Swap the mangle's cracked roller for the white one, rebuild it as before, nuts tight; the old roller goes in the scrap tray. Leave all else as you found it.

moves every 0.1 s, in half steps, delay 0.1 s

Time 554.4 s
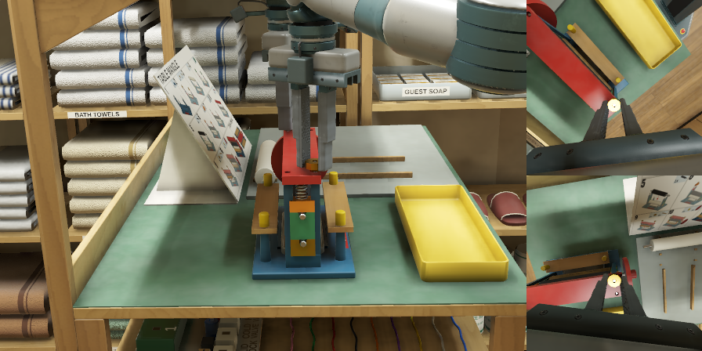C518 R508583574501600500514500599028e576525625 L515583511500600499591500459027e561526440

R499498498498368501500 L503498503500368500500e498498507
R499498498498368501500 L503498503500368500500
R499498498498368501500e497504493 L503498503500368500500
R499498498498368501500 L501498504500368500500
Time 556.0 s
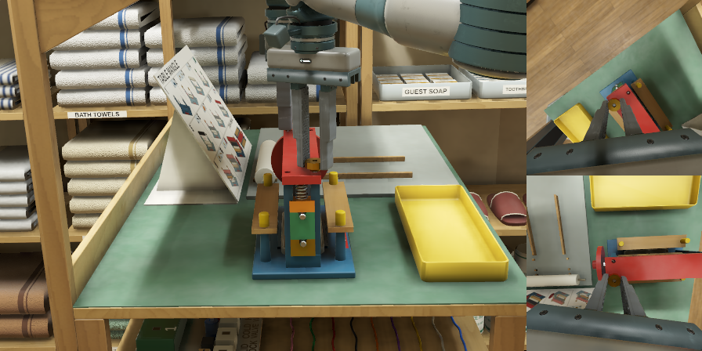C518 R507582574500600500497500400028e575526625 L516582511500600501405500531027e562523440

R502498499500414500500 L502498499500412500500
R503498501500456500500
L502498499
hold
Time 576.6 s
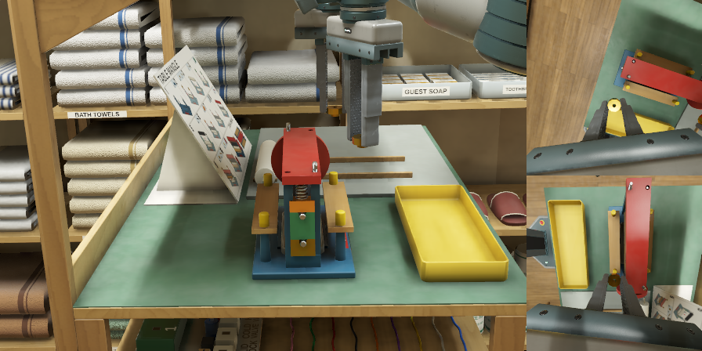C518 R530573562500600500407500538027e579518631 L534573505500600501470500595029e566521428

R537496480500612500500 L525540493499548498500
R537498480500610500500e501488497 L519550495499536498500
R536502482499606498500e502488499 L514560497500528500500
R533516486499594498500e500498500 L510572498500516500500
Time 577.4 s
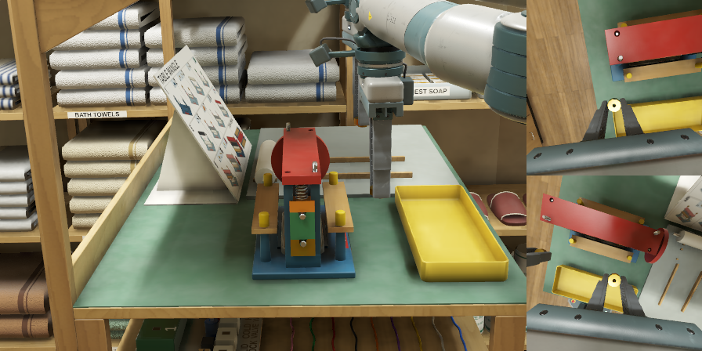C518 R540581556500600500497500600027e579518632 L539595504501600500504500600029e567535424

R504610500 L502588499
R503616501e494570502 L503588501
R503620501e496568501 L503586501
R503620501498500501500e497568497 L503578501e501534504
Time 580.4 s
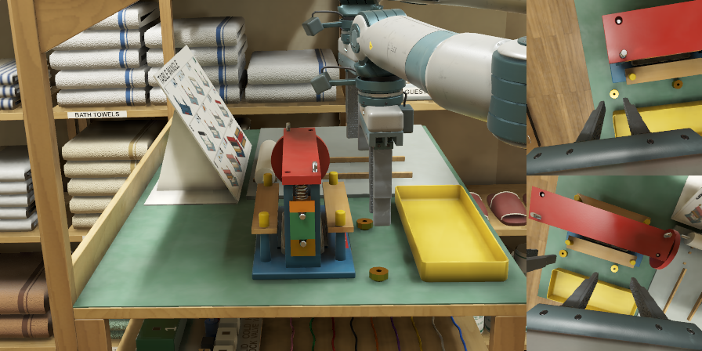C518 R536582554500600500478500598074e578519629 L539598503501600500504500600042e567536424

R440444477500406500500 L510432471
R436464477500398500500 L513440459
R433484476501394502500e479502433 L516450445e524472455
R433496476501394502500e482506434 L519460435
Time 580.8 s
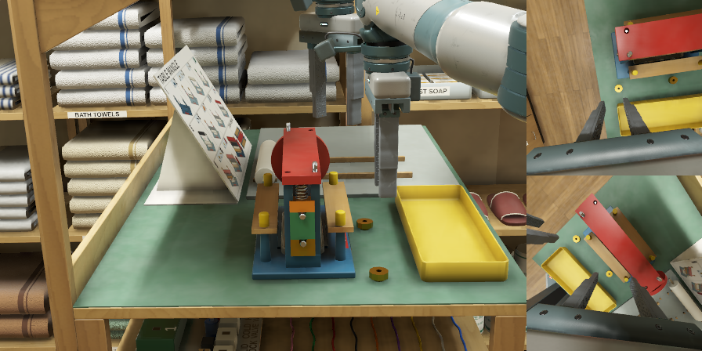C518 R524574550501600499426501568074e575517618 L541587497501600500504500600042e570530418

R436502477501398502500e483506432 L520470433
R441504479501406502500 L520478439
R454504485499426503500 L515486454
R469504490499448503500 L512490470
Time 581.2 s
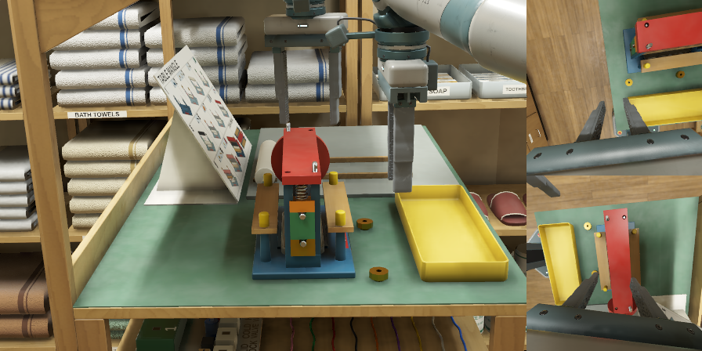C518 R514574546502600500401502516074e572518607 L544582486501600500504500600042e576528409

R484502497499472503500 L508494486
hold
hold
R503498501501500502500
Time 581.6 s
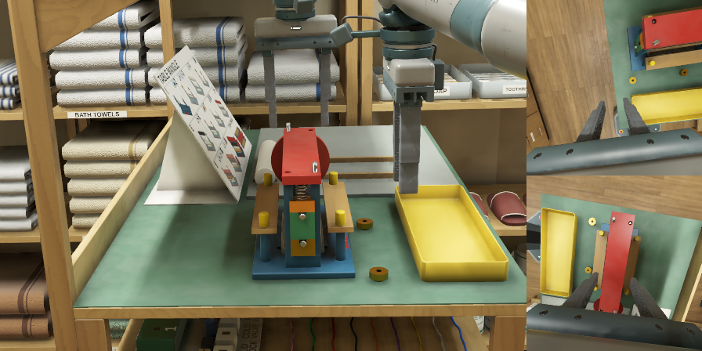C518 R511575545501600499400501504074e571519605 L544582484501600500504500600042e577528407

hold
hold
R503506503
R503518503
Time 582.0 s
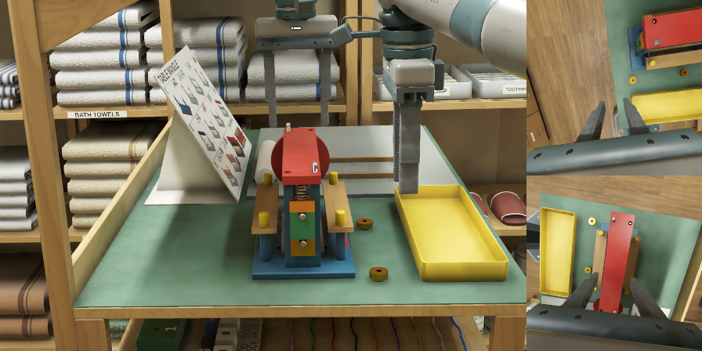C518 R511575545501600500400501504074e571519605 L544582484501600500504500600042e577528407

R503538503501500502500
R503554503
R503556503501500502500
R501548504
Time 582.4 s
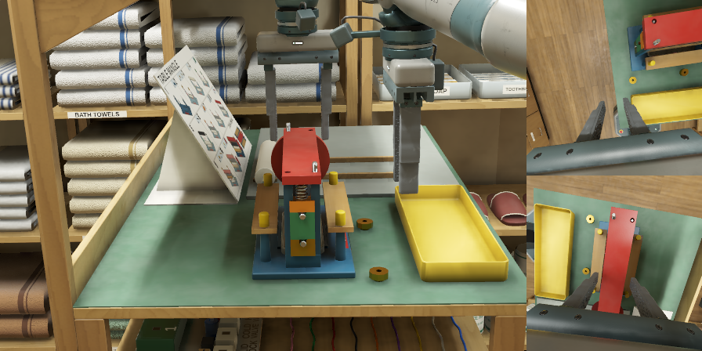C518 R511584546500600501400500504074e571524606 L544582484501600500504500600042e577528407

R503530501
R503518503
R503506503
R503502503
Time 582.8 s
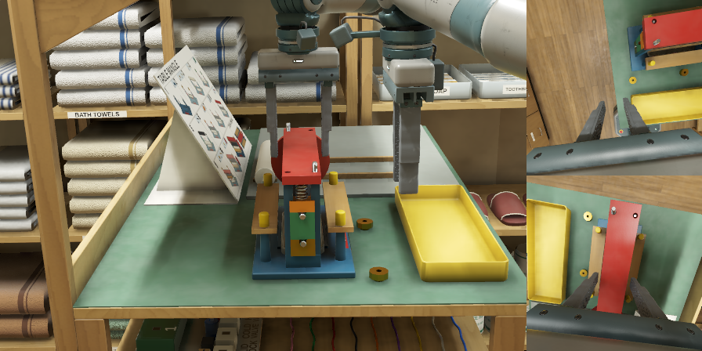C518 R511588546500600500400500504074e571526607 L544582484501600500504500600042e577528407

hold
R503498501500500500460
R503498501500500500460
R503498501500500500460
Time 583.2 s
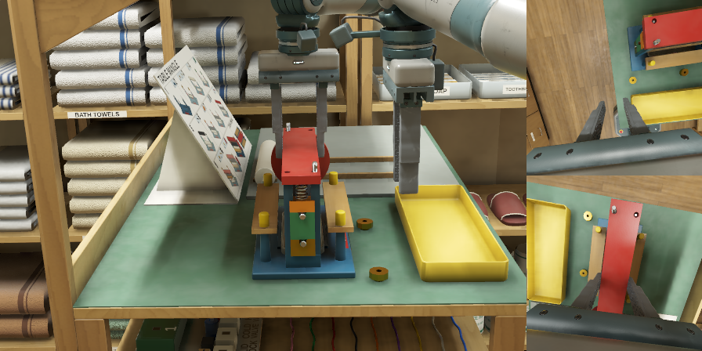C518 R512588546500600501400500504057e571526607 L544582484501600500504500600042e577528407

R503498501501500502490
R503498501501500502490
R503498501500500500490
hold
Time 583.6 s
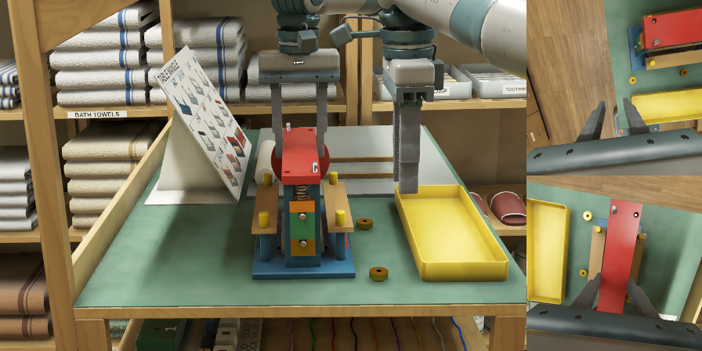C518 R512588546500600501400500504057e571526607 L544582484501600500504500600042e577528407

hold
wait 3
R503482501
R503464501e501478491
R503434501e502462489
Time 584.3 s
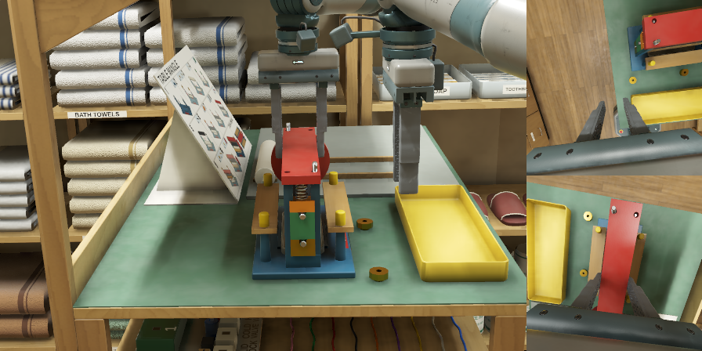C518 R511587546500600501400500504057e571525607 L544582484501600500504500600042e577528407

R504414505e505454492
R511414517499500503500e507456508
R522428537e513462534
R540450566
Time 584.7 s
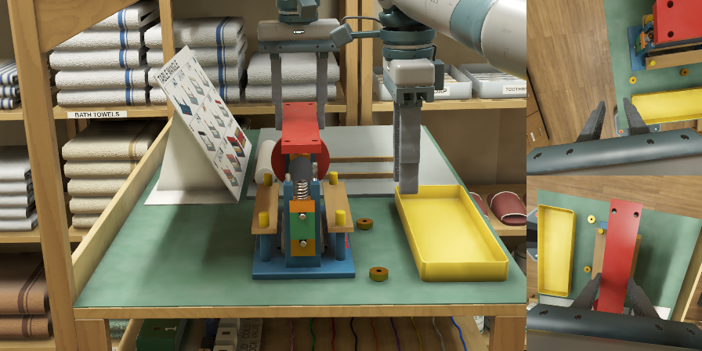C518 R513574548499600501400499504057e572517609 L544582483501600500504500600042e577528407

R554470593
R563486611
R567492616 L503496501
R569494617e547508615
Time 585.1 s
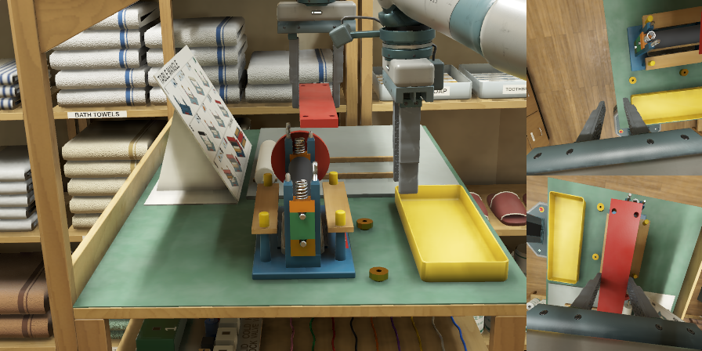C518 R522570566498600500400498504057e578517629 L544582484501600500504500600042e577528407

R568494615e554506612
R569496617e563506611
R569496617e567508605
R569496617e572510601
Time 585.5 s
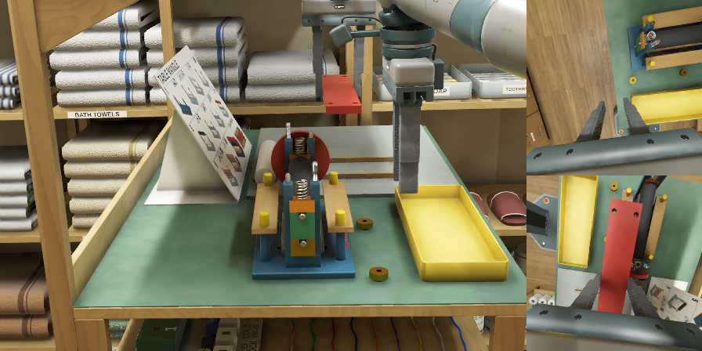C518 R534570586499600500400499504057e590518650 L544582484501600500504500600042e577528407

R567494616e573510592 L503498501
R568496615e578512588
R568496615e583514585
R568496614e588512581
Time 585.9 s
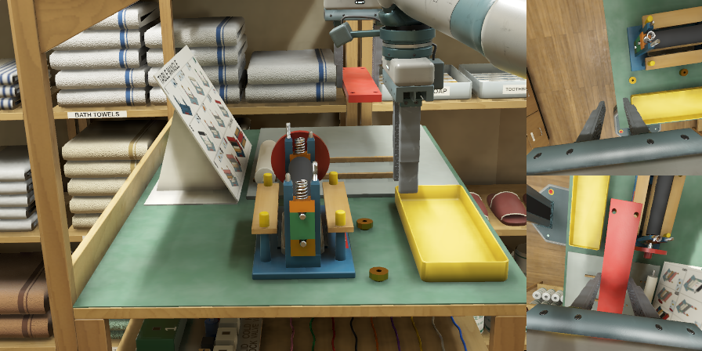C518 R546571607499600500400499504057e604520667 L544582484501600500504500600042e577528407

R564498610
R560506604
R554518595
R549530580
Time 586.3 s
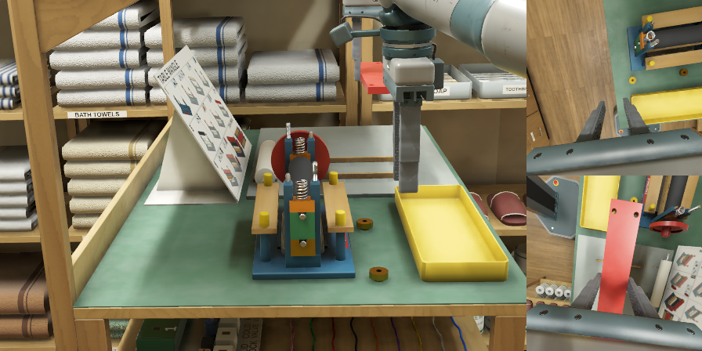C518 R556572626499600500400499504057e620523680 L544582484501600500504500600042e577528407

R543542569500502500500
R535556555
R527566545
R520580531e529530515
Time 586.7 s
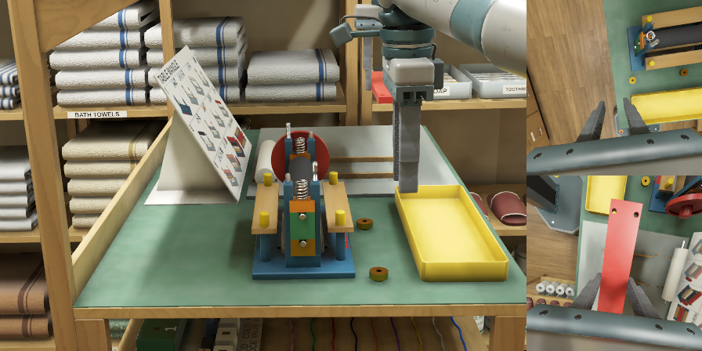C518 R563582637499600500400499505057e631529686 L544582484501600500504500600042e577528407

R513592519e521534511
R507602508e511536507
R507610502500500500500e505540502
R504612499e500540500
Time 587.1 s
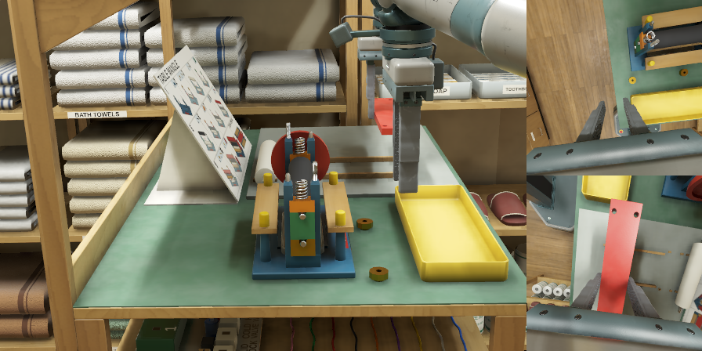C518 R564601640499600500400499505057e635535688 L544582484501600500504500600042e577528407

R504610499e492540495
R503590497e492536495
R504564499e492524495
R501536497
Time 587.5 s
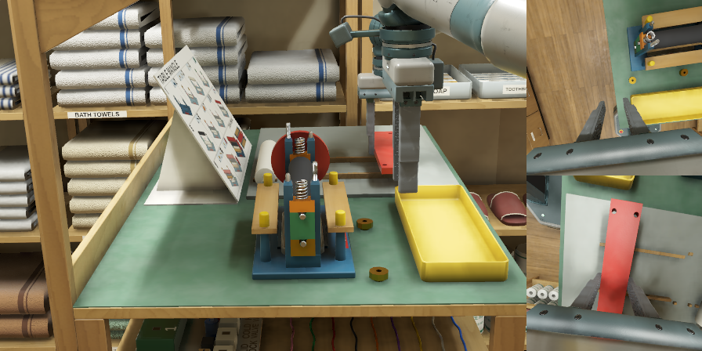C518 R564619640499600500400499505057e634541688 L544582484501600500504500600042e577528407

R501518497
hold
hold
hold
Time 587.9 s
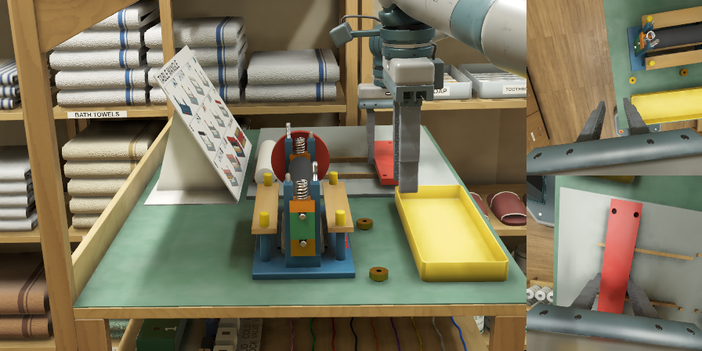C518 R564622640499600500400499505057e634542687 L544582484501600500504500600042e577528407

R502500499500500500516
hold
hold
hold
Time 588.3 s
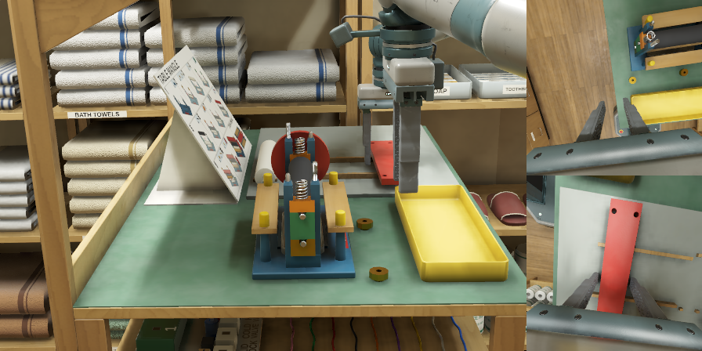C518 R564622640499600500400499505073e634542687 L544582484501600500504500600042e577528407

R502492499 L497498503501500504489
R502478499 L490494512501500508500
R502454499 L477490530501500515500
R502428499 L459484551501500525500
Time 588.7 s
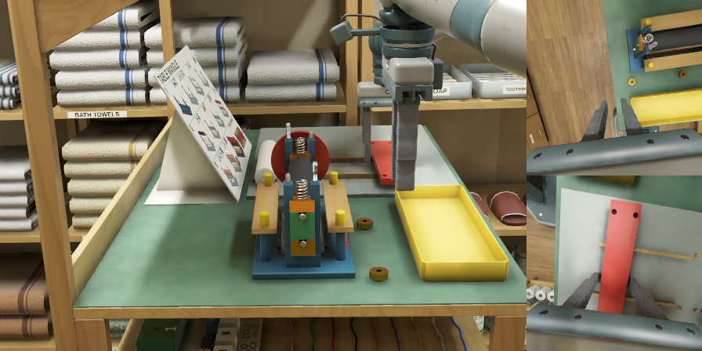C518 R564619640499600500400499505073e634541688 L542581486497600500504500600031e576527408

R497410493501504502500 L445478571500500534500
R490402478500514504500 L433474585500502540500
R477410455498528507460 L430472588501502542500
R462422431498546511460e445468473 L433474585503500542500
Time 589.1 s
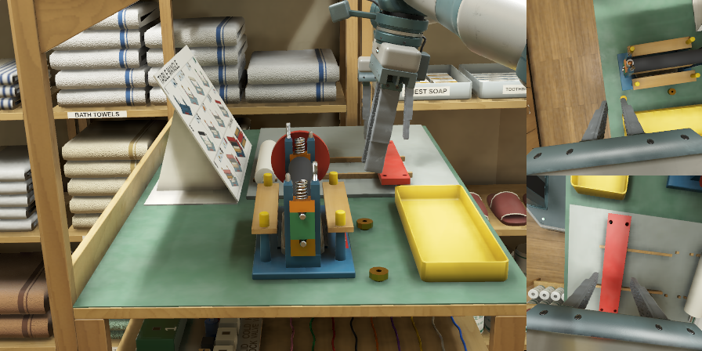C518 R562603637497600500401497512071e633536687 L531577500475597500504501600031e570525419

R449432410497560516460 L445478570502500535500
R442438396496568518490 L461484549503500526500
R440442390492570520500 L476488528502500516500e491494521
R437442389491572521500
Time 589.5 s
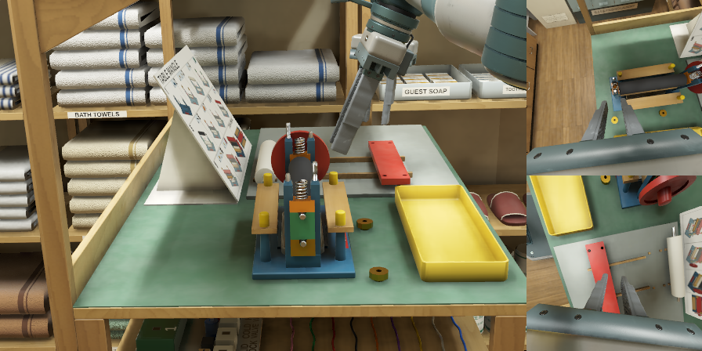C518 R552592620487599501414488549030e620531680 L523575510459591501504500600031e566524427

R438442391487572522500
R438442391484572521500
R438444391482572521500
R437444389481572522500e421474425
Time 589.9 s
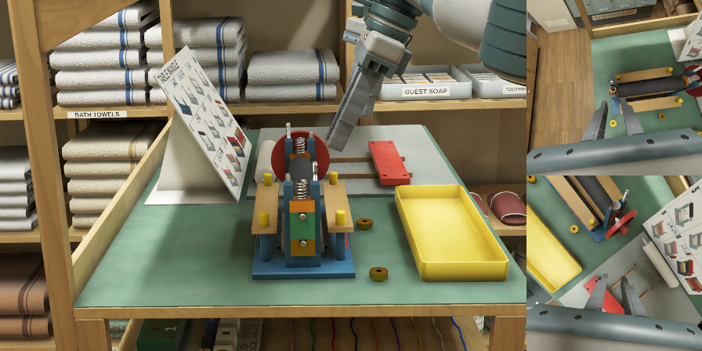C518 R541582601475597502446484582030e605528669 L522574511458591501504500600031e566523427

R437448389479570523500
R437458389476570522500
R443474398475564520500
R453486413477554519500
